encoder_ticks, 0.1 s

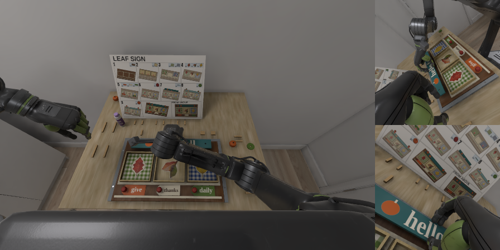R joints 31 1 -68 107 -7 -106 68, 376 74 855, 1 0 -100, 100 -4 1, 27, tips 15 26 124, 24 67 124, 7 69 125, -11 43 57, -22 42 51. L joints 68 91 -70 111 125 -76 -76, 322 354 997, 0 0 -100, 1 100 0, 18, tips 15 -23 124, 15 -70 125, 6 -43 74, -10 -40 66, -21 -39 60. Torso joints 448. Base. Head 0 56. Camera 93 3 1405, 56 0 -83, 0 -100 0
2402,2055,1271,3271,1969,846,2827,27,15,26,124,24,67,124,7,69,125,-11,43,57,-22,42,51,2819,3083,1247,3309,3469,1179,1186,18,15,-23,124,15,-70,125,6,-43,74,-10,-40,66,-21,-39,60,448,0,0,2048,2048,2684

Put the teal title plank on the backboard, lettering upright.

2399,2057,1269,3268,1968,851,2828,12,16,35,122,23,64,124,6,64,123,-11,44,56,-22,42,51,2819,3083,1247,3309,3469,1179,1186,18,15,-24,124,15,-69,125,6,-43,73,-10,-40,66,-21,-40,59,448,0,0,2048,2049,2685
